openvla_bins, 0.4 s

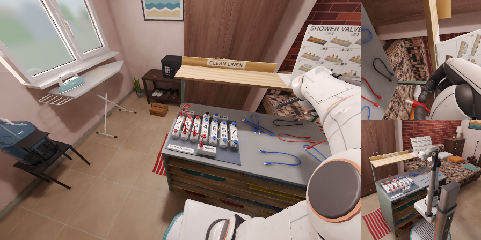R 627 -45 568, 71 61 36, 31 -72 62, 0, tips 25 51 154, 27 78 157, 9 64 89, -15 61 79, -32 60 72. Base. Head 14 43. Camera 1541, 0 -73 -69

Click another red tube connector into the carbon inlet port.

128 125 120 124 132 122 0 128 128 128 128 128 128 128 128 128 128 128 128 128 128 128 128 128 128 128 128
